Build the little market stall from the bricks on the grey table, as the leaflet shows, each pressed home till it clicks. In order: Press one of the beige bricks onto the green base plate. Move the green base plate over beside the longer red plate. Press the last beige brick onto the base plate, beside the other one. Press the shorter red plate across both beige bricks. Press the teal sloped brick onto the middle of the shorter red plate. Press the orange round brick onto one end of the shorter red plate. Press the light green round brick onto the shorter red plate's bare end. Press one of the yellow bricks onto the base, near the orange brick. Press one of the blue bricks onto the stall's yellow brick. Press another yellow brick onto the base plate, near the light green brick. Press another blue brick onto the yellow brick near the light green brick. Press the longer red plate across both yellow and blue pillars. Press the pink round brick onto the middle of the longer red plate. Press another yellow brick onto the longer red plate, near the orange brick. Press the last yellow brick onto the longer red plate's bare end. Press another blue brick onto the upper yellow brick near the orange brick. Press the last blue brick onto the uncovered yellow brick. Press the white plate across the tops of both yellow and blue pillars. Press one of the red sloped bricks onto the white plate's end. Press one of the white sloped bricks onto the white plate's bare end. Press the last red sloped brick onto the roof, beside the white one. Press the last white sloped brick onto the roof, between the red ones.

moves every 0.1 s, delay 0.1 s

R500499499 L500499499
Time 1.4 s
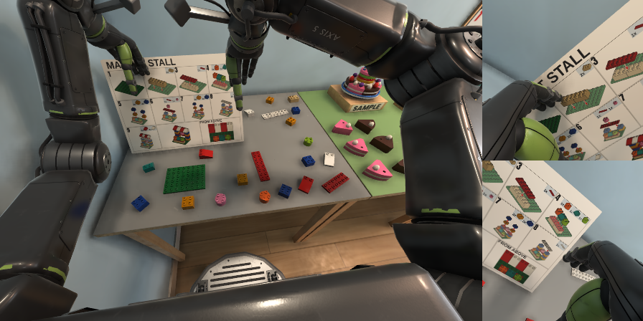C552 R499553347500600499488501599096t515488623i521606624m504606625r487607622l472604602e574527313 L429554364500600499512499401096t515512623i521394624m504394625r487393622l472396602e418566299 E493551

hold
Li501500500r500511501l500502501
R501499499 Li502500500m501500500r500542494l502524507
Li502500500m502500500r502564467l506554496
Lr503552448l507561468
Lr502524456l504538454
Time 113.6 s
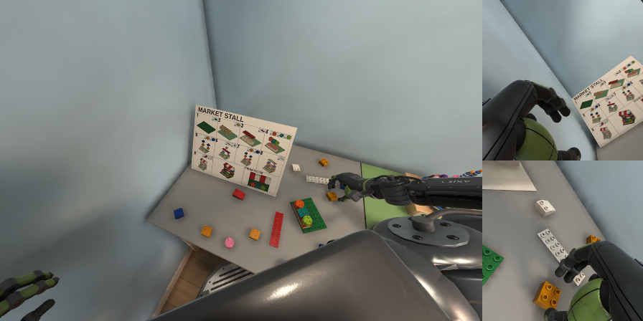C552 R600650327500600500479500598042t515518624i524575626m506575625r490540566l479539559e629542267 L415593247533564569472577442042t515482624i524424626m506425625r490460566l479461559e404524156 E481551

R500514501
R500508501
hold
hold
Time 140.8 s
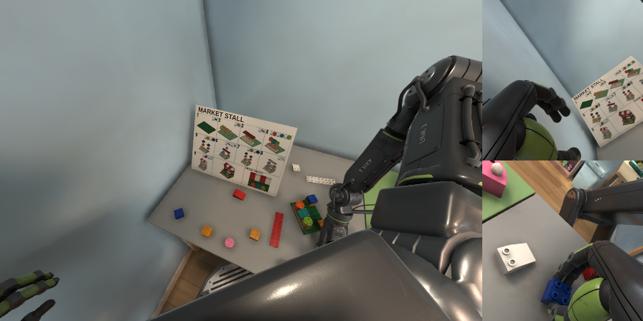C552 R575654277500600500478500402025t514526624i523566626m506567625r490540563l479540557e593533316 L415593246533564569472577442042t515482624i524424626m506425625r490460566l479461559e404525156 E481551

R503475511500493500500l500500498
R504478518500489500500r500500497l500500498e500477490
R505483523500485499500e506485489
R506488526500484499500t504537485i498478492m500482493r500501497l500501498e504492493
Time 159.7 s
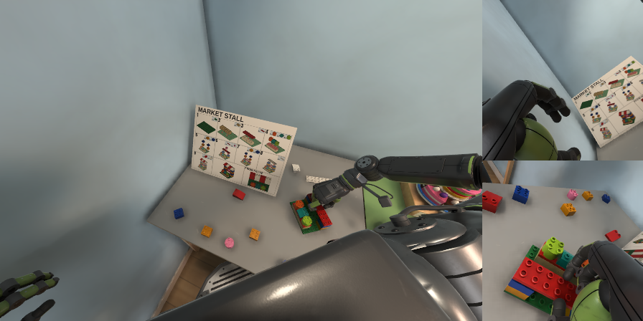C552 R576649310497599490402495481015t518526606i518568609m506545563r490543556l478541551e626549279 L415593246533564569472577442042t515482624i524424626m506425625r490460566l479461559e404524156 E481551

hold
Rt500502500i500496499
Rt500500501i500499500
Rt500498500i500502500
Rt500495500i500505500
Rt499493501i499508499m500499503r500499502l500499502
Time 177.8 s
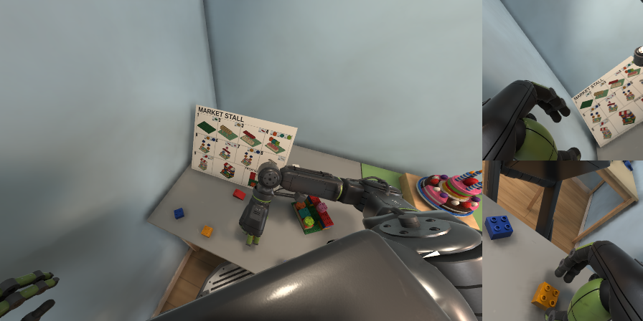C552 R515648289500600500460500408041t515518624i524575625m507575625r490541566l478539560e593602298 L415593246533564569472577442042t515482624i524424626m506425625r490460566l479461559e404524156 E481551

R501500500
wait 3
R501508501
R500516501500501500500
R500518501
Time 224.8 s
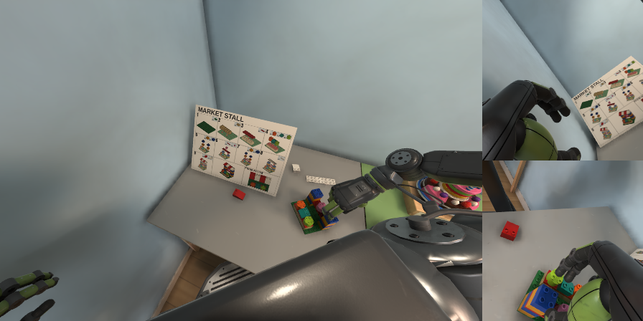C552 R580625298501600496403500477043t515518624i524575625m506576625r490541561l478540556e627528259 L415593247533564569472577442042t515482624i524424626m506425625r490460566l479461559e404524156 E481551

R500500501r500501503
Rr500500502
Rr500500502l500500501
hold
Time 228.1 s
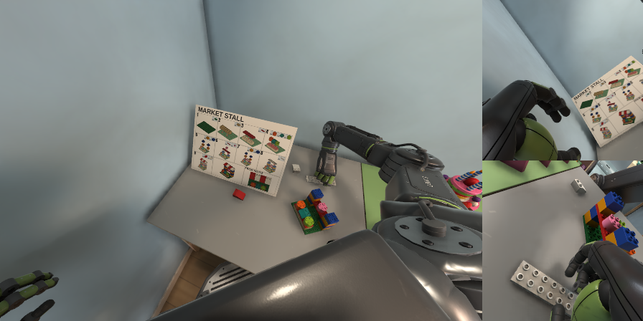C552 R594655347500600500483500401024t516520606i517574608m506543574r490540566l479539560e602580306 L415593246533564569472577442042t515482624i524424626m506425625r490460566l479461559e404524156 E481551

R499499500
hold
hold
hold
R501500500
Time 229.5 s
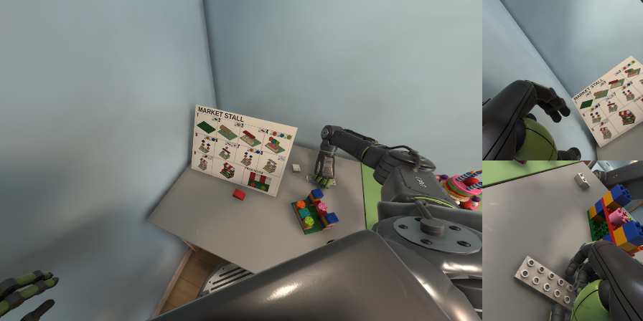C552 R594661347500600500482500402024t516519606i516574608m506543574r490540566l479539560e600583306 L415593246533564569472577442042t515482624i524424626m506425625r490460566l479461559e404524156 E481551

hold
hold
Rt501511500i501488500
hold
Ri501492500
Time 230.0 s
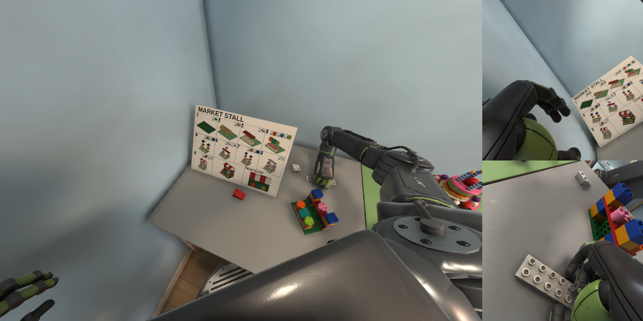C552 R594661347500600500482500402017t517524606i517569608m506543574r490540566l479539560e600583306 L415593246533564569472577442042t515482624i524424626m506425625r490460566l479461559e404524156 E481551

Rt500500499i500499499
Ri501496497m500500498r500500499l500500498
R500501500t500502498i501494497m500500497r500500497
Rm500500497l501500497
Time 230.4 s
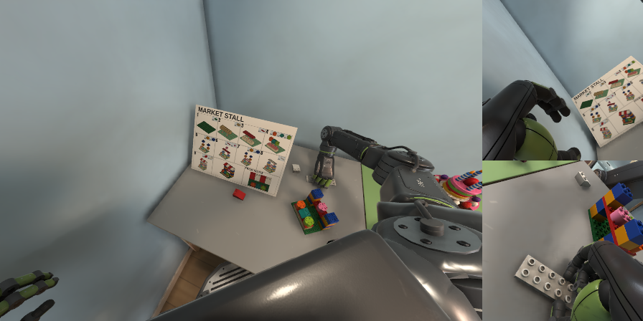C552 R594661347500600500482500402016t517524606i517567608m506543573r490540566l479539559e600583306 L415593246533564569472577442042t515482624i524424626m506425625r490460566l479461559e404524156 E481551

Rt500505498i501493498m500500497r500500497
Rm500500497r500500497l501501497
Rm500500497r500500497
Rm500500497r500500497l500500498
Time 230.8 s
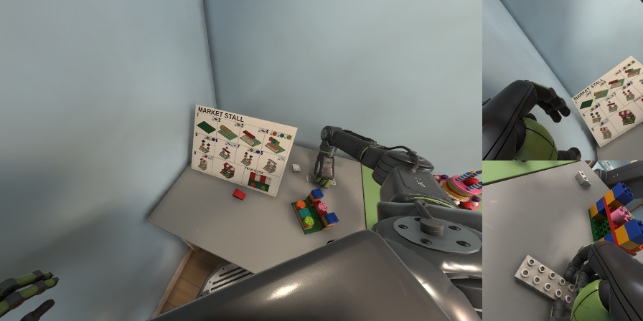C552 R594661347500600500482500402015t517525607i517567608m506544569r490540562l479540556e600583306 L415593246533564569472577442042t515482624i524424626m506425625r490460566l479461559e404524156 E481551

Rt500504498m500500497r500500497l500500498
hold
Rm500500497r500501497l500501498
hold
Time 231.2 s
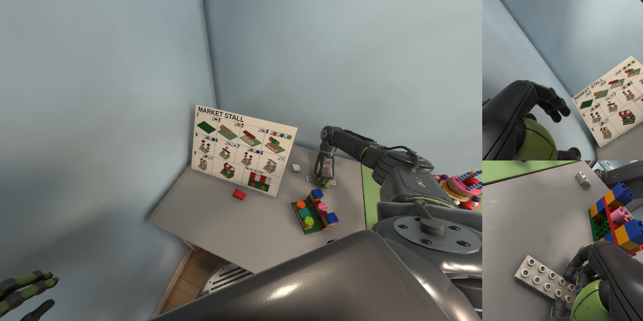C552 R594661347500600500482500402015t517525607i517567608m506544566r490540559l479540554e600583306 L415593246533564569472577442042t515482624i524424626m506425625r490460566l479461559e404524156 E481551

hold
R500488500m500501498r499501499l500501499
R499476498
R497466493501505500500
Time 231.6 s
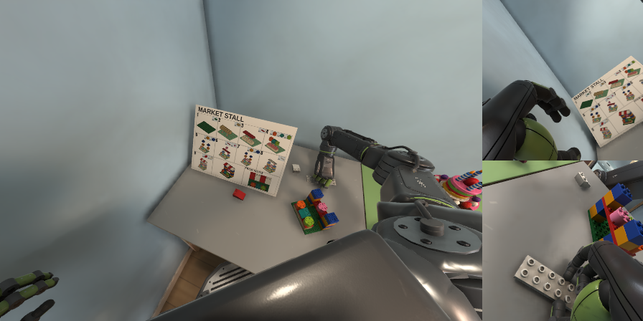C552 R594658347500600500482500402016t517525607i517567608m506544563r490541557l478541552e603581305 L415593246533564569472577442042t515482624i524424626m506425625r490460566l479461559e404524156 E481551

R494462486500511500500m500501500r500502499
R491465478500519500500
R488470471499527500500
R486474466499531501500
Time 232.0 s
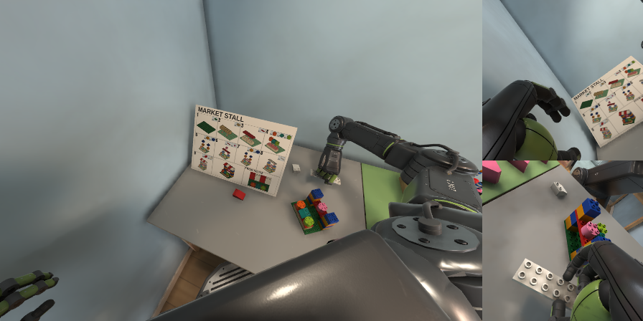C552 R591643340501600501462501408016t517525607i517567608m506545563r490543556l478542551e615571295 L415593246533564569472577442042t515482624i524424626m506425625r490460566l479461559e404524156 E481551

R484476465499532501500
R484478465499532501500
R484481466499532501500
R484484466499532501500
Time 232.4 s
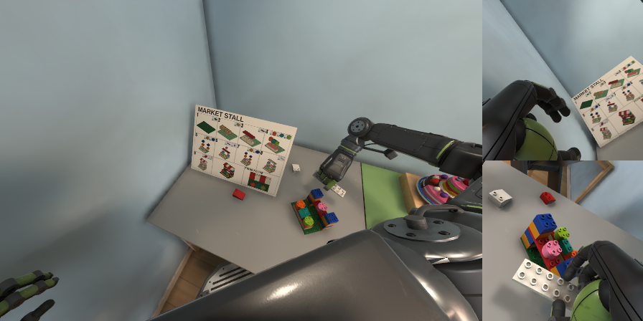C552 R585634327501600501428501431016t517525607i517567608m506545563r490543556l478542551e624557284 L415593246533564569472577442042t515482624i524424626m506425625r490460566l479461559e404524156 E481551

R485488467499531501500e506455469
R487497472500527501500
R490507479500522501500
R494515488500513501500
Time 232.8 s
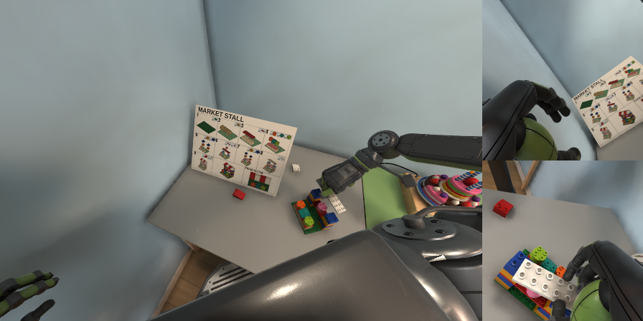C552 R578630312501600500404501472016t517525607i517567608m506545563r490543556l478542551e627536270 L415593246533564569472577442042t515482624i524424626m506425625r490460566l479461559e404524156 E481551

R497518496
R499512500
hold
hold
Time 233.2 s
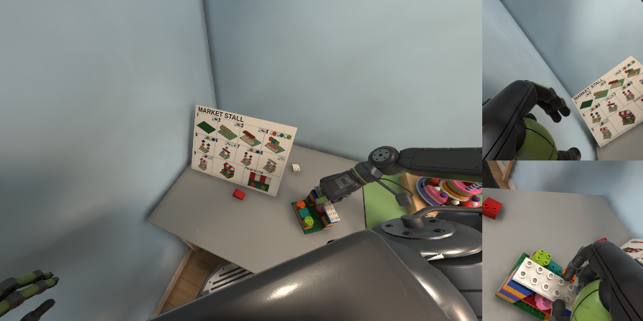C552 R577636309500600500402500479016t517525607i517567608m506545563r490543556l478542551e627538270 L415593247533564569472577442042t515482624i524424626m506425625r490460566l479461559e403524156 E481551

hold
hold
R499501502494500498500
R499503503490500497500
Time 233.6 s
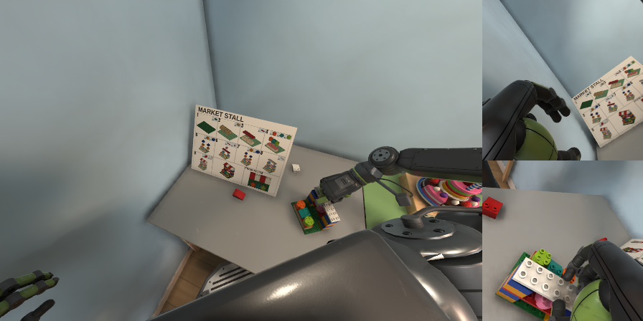C552 R578636309500600500402500479016t517525607i517567608m506545563r490543556l478542551e627539272 L415593246533564569472577442042t515482624i524424626m506425625r490460566l479461559e404524156 E481551

R499504502493500498500
R499504501
hold
hold
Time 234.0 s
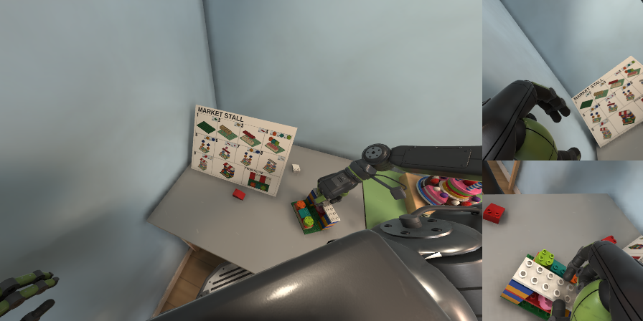C552 R577637309503600491402501479016t517525607i517567608m506545563r490543556l478542551e627542273 L415593246533564569472577442042t515482624i524424626m506425625r490460566l479461559e404524156 E481551

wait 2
Rt500503498i501495498
Rt500501499i500498499
Rt500499500i500501500
Rt500496500i500503500
Rt499494501i499506500
Rt499495500i499507500m500499505r500498504l500499502
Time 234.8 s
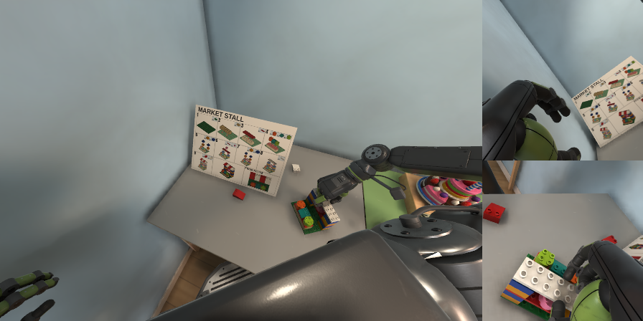C552 R577638309503600491402501479021t517521607i517570608m506545563r490543556l478542551e627542274 L415593246533564569472577442042t515482624i524424626m506425625r490460566l479461559e404524156 E481551

Rt499498500m500498507r500499503l501498505
Rm500498507r500498507l500499504
R499498501m500500506r500500504
R500492500505500501500i500499500m500500504r500500504l500500502
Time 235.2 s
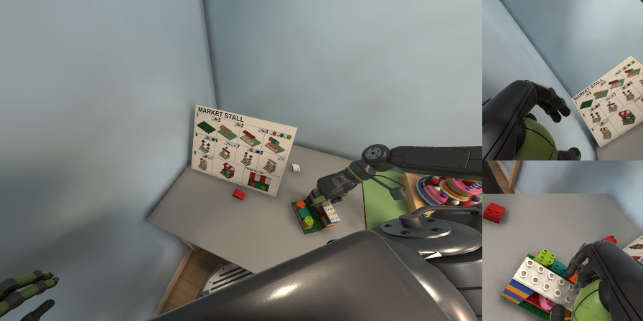C552 R577637309503600491402501479025t516519607i516575608m506543571r490541562l478540556e627542274 L415593246533564569472577442042t515482624i524424626m506425625r490460566l479461559e404524156 E481551

R500486500509500502500m500500503r500500502
R500489500507500502500r500500502l500500502
Rl500500502
R499499501r500500502
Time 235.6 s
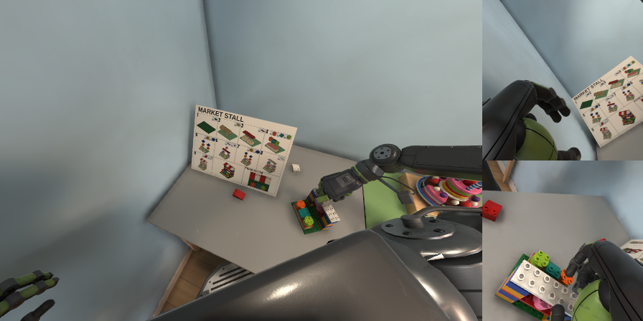C552 R577634309500600500402501479024t516519607i516574608m506543574r490541564l478540558e627537270 L415593246533564569472577442042t515482624i524424626m506425625r490460566l479461559e404524156 E481551

Rr500499501
Rt501505500i501494500r500499501l501499501
R499501502t501511500i501488500
R498501503499500500500i501488500
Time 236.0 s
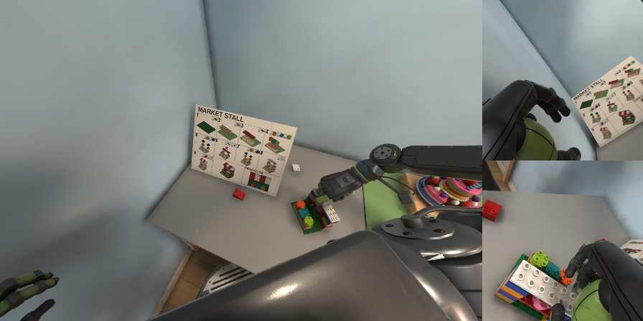C552 R577634309500600500402500479017t517524607i517568608m506543574r490540566l479539559e627537270 L415593246533564569472577442042t515482624i524424626m506425625r490460566l479461559e404524156 E481551

Rt501509500i502489500
R499501501i501494499
R499504500t500504499i500496499
R499508500t500504499i500499499
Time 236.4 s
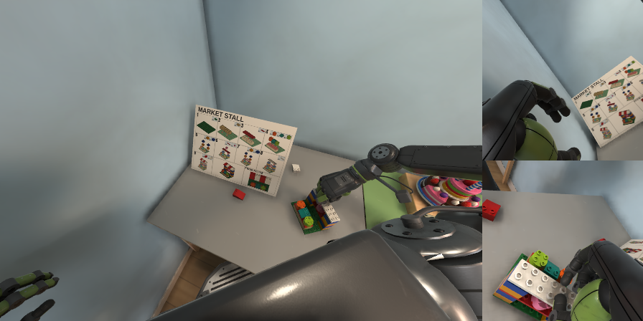C552 R577635310500600499402500479002t518533607i518558608m506543574r490540566l479539560e627538271 L415593246533564569472577442042t515482624i524424626m506425625r490460566l479461559e404524156 E481551

R500511500t500496499i501496499r500500499l500500499
R501513500t500498500i500499500r499500500l501500500
R501515500i499501501
R503517499499499500500t500502501i499500502m500500499r500500499l500500499
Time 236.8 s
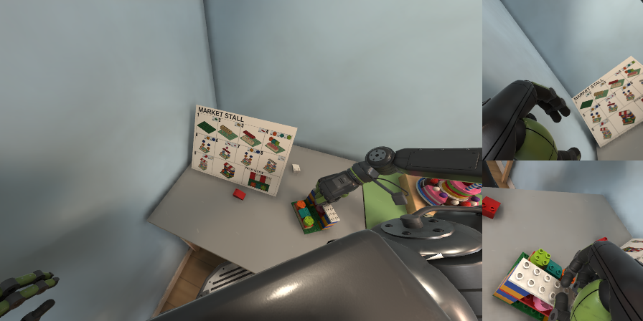C551 R577637310500600500402500479001t518533604i519556605m506543574r490540566l479539559e628540272 L415593247533564569472577442042t515482624i524424626m506425625r490460566l479461559e404525157 E481551

Rt500504501i500498501m500500497r500500497l500500497
R502513500
R502506500m500500497r500500497l501501497
R502499501500500500500m500500497r500500497
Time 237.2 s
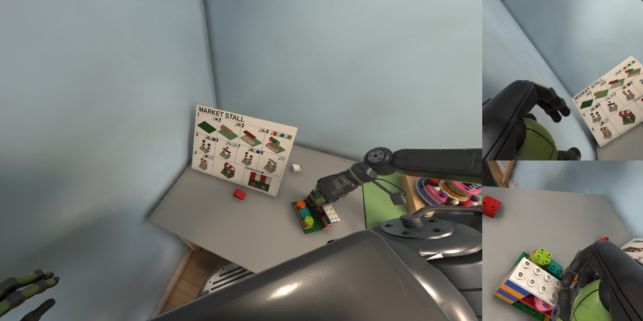C551 R577638310500600499402500479000t518538602i519555603m506543571r490540563l479539557e628541273 L415593247533564569472577442042t515482624i524424626m506425625r490460566l479461559e404525157 E481551

R502498501
Rt500502501i500498501m500500497r500500497l500500498
Rm500500497l500500498
Rm500500497r500501497l500500498
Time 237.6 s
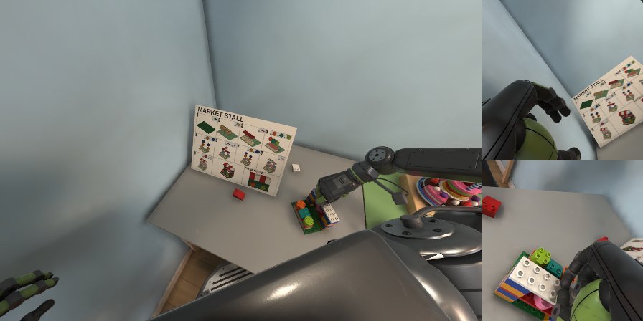C552 R577637310500600499402500479000t518539604i519553606m506543567r490540559l479540554e627540272 L415593246533564569472577442042t515482624i524424626m506425625r490460566l479461559e404524156 E481551

Rm500500497l500501498
R500499500t500499501i500502501
R500494500t500495503i499506502m500500501r500500501l500500501
R499488501t499487502i498515502m500500504r500500502l501499504
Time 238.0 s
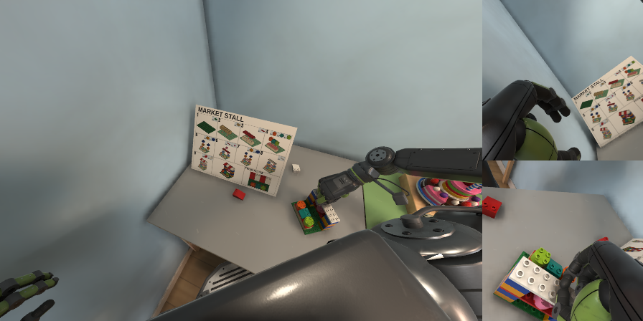C552 R577636310500600499402500479000t518538605i519555607m506543565r490541558l478541552e627539271 L415593246533564569472577442042t515482624i524424626m506425625r490460566l479461559e404524156 E481551

R499481501t499483502i497518501m500500506r500499506l501497505
R499475501t499486501i498515500m500500506l500499505
R499471501t499491501m500500506l500500504
R499472501t500496499r500500502
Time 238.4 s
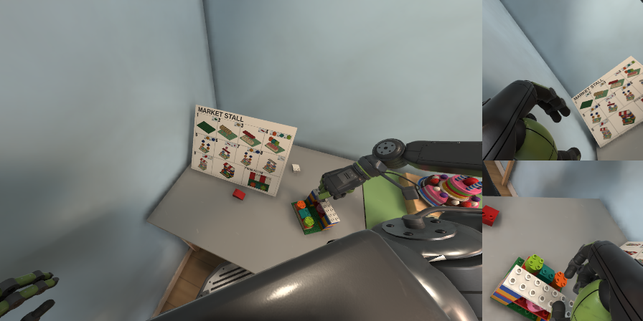C552 R577628310500600499402500479021t516522607i517573608m506543571r490540563l479539558e627535268 L415593246533564569472577442042t515482624i524424626m506425625r490460566l479461559e404524156 E481551

R500483501r500500502
R500494501
hold
hold
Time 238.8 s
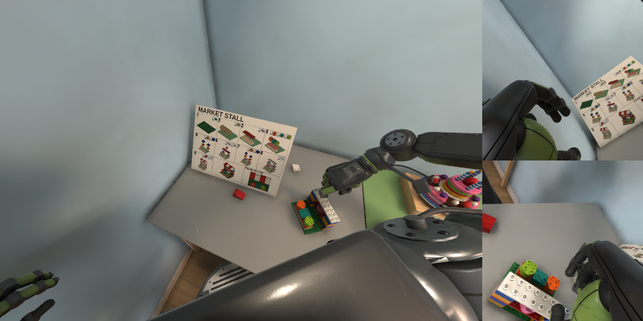C552 R577622310500600499402500479024t517520606i516574608m506543574r490540565l479539559e627531265 L415593247533564569472577442042t515482624i524424626m506425625r490460566l479461559e404524156 E481551

hold
hold
R498500501
hold
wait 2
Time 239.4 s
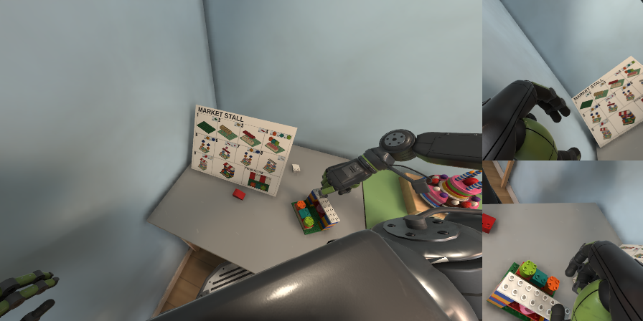C552 R576622310500600499402500479024t517520606i516574608m506543574r490540565l479539559e627532265 L415593246533564569472577442042t515482624i524424626m506425625r490460566l479461559e404524156 E481551

Rt500499501i500501502m500500501
Rt500495508i500507510m499501511
Rt501485516i501519517m498513534
Rt500475516i505526514m499544548
Rt499475509i507521506m501558538
Rt499484501i506508500m502549516
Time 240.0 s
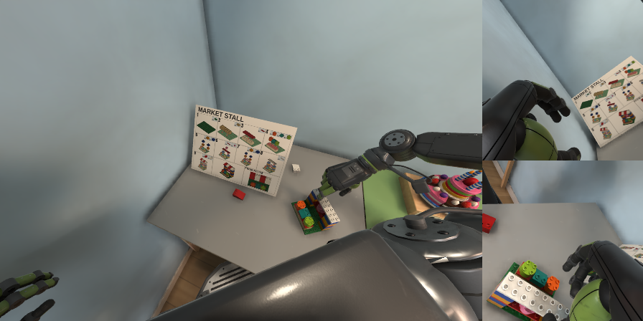C552 R577622310500600499402500479069t517500624i519599625m504568619r490540565l479539559e627532265 L415593246533564569472577442042t515482624i524424626m506425625r490460566l479461559e404524156 E481551

Rt498493499i503504499m502526502
Rt499497499
Rm500503500
hold
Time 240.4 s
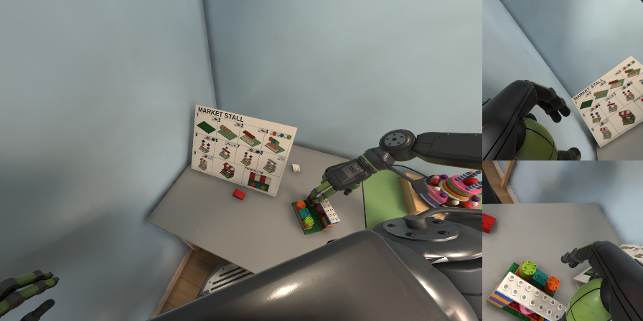C552 R577622310500600499402500479096t515488623i523605625m507606626r490540565l479539559e627532265 L415593246533564569472577442042t515482624i524424626m506425625r490460566l479461559e404524156 E481551

R494500502500498500500t500516501i500488501m500489499
R483502505501494499500
R470504508501490498500t500515501i501487501m500489500
R459506511501487498500t500512500i501490500m500488500
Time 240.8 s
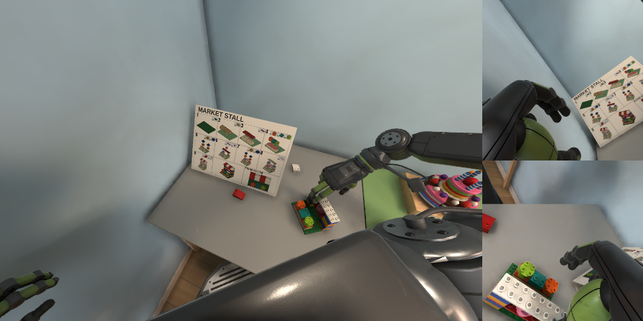C552 R572623311501600500404501473078t515502624i523594626m507596625r490540565l479539559e627537270 L415593247533564569472577442042t515482624i524424626m506425625r490460566l479461559e403524156 E481551

R453508513501485497500t500514500i500489500m500488500
R450508514502483497500t500512500i500491500m500488500
R449509514502483497500t500504500i500490500m500488500
R449511514502484498500t500502500i500496500m500495500
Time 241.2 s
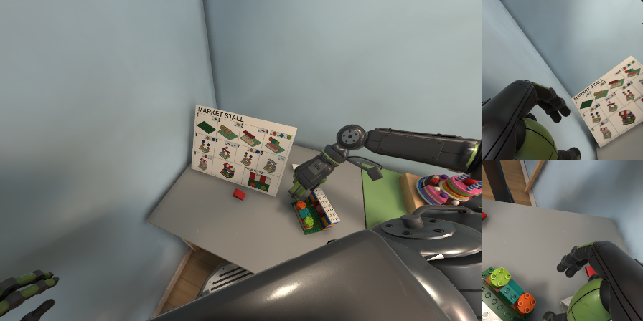C552 R551626317504600502413505451050t515516625i524582626m507582625r490540565l479539559e622563287 L415593246533564569472577442042t515482624i524424626m506425625r490460566l479461559e404524156 E481551

R450513514502484498500t500502500i500495500m500495500
R450515513503483498500m500499500
R450517512503483498500t500507499i500495499m500496499r500501498l500500498
R451518512503484498500t500501500i500498500m500499500r500500501l501500500
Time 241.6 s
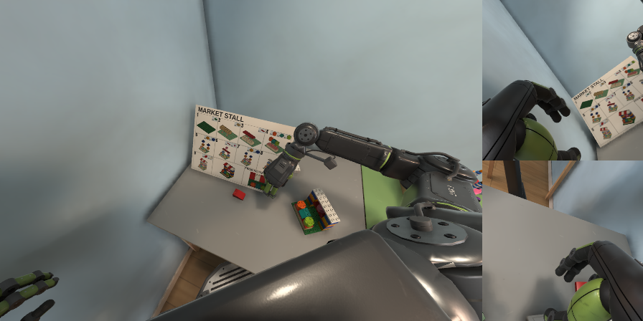C552 R530633322507600507428510431043t515518625i524576626m506576625r490540565l479539559e602584304 L415593246533564569472577442042t515482624i524424626m506425625r490460566l479461559e404524156 E481551

R454519512503484499500r500500501l500500501
R457519510503483499500i500501500
R461519509502484499500
R466517509502487499500t500499500
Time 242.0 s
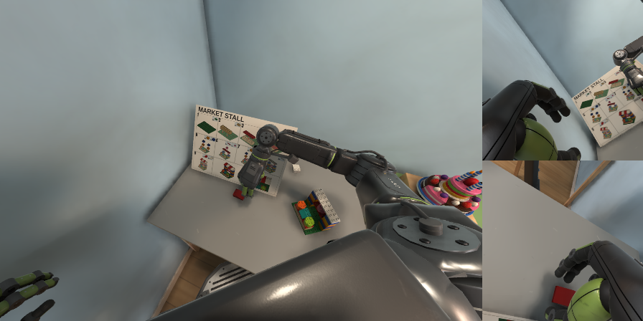C552 R512640327507599511445514418040t515519624i524575626m507575625r490540566l479539560e585592312 L415593246533564569472577442042t515482624i524424626m506425625r490460566l479461559e404524156 E481551

R473515507502491499500
R480514505
R488510503
R495504502
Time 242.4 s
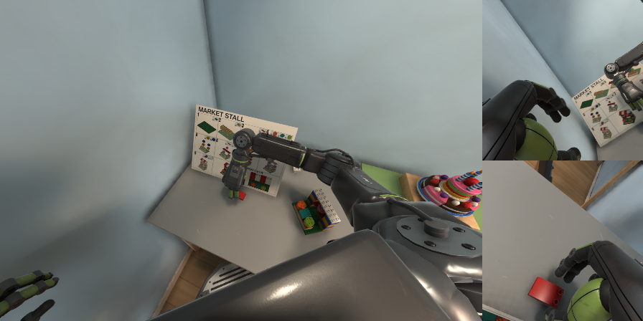C552 R499648330508599514457516411041t515519624i524575625m507575625r490540566l478539560e569596316 L415593246533564569472577442042t515482624i524424626m506425625r490460566l479461559e404524156 E481551

hold
hold
hold
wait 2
R502499499
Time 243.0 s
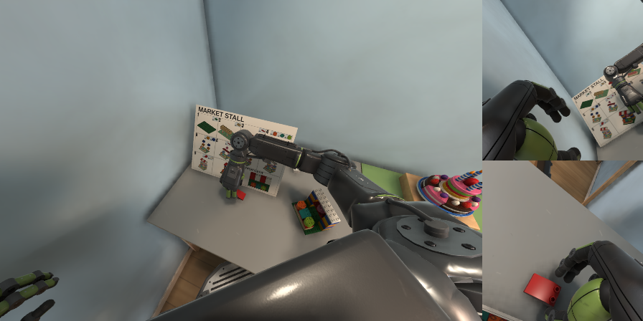C552 R498649331507599514457516411041t515519624i524575625m507575625r490540566l478539560e568596316 L415593246533564569472577442042t515482624i524424626m506425625r490460566l479461559e404524156 E481551

hold
hold
hold
R501508500
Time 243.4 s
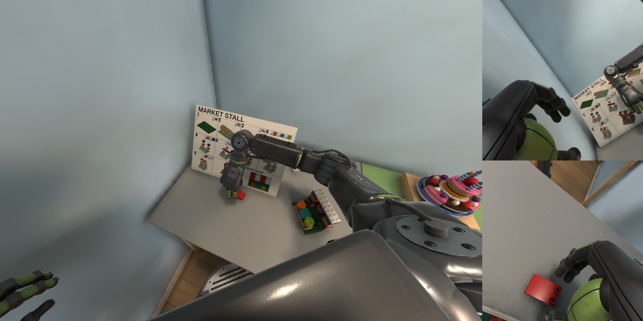C552 R498649330507599514457516411041t515519624i524575625m507575625r490540566l478539560e569596316 L415593246533564569472577442042t515482624i524424626m506425625r490460566l479461559e404524156 E481551

R501516500500500501500
R501518500
R501515500
R501509500
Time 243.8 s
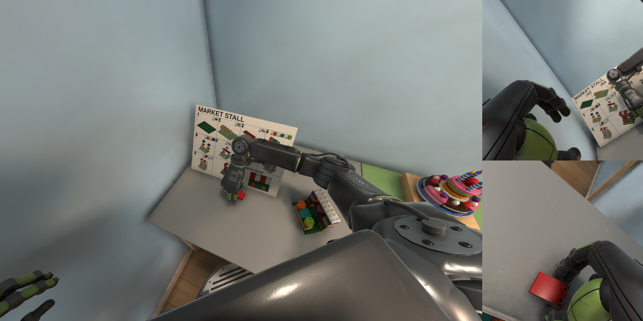C552 R499656330507599514457516411041t515519624i524575625m507575625r490540566l478539560e568598314 L415593246533564569472577442042t515482624i524424626m506425625r490460566l479461559e404524156 E481551

hold
R501500501500500500500
hold
Rt500506500i500495500m500494500
Rt500512500i500489500m500488500
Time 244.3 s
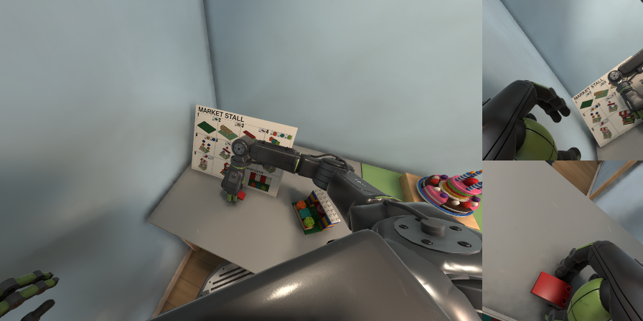C552 R499656330507599514457515411040t515519624i524574625m506574625r490540566l478539560e568598314 L415593246533564569472577442042t515482624i524424626m506425625r490460566l479461559e404524156 E481551

Rt500512500i500488500m500488500
R501500500t500503499i500499500m500499499l501500499
Rt501518495i499495498m499494497r500500498l501500498
Rt503532488i498488496m499488494r500500497l501500497
